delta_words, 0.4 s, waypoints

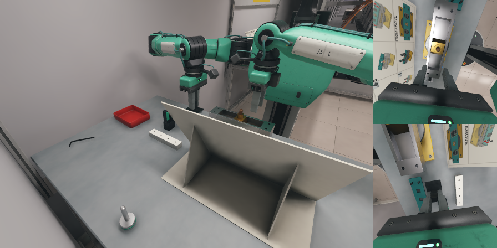R 22 323 625, 0 100 0, -60 0 -80, 16. L 227 279 527, 0 100 0, 60 0 80, 42. Base. Camera 474, -1 55 83, 100 2 0

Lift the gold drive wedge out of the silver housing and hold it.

R left 27 down 82 away 9 tipaway 0 close 15 L left 40 down 25 away 30 tipaway 0 B500500500
